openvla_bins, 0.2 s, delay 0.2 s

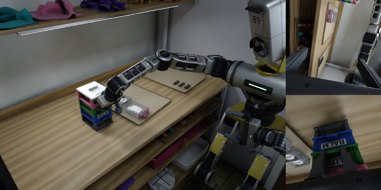R -190 72 1050, -37 54 76, -70 37 -61, 31. L 370 128 919, -69 -23 69, -11 -90 -42, 110. Base. Camera 738, 1 -85 -53

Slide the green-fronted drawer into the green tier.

128 128 128 128 129 127 107 128 128 128 128 128 128 255 128 128 128
